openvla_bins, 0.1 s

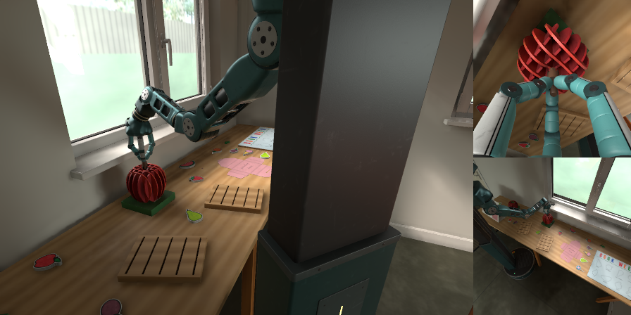R -361 -2 1016, -1 93 37, 98 7 -17, 4, tips 0 -8 152, 10 6 152, -10 6 152. Base. Camera 1353, 1 -92 -38

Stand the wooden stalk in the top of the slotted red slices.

128 129 128 128 128 128 0 128 128 128 128 128 128 128 128 128 128 128 128
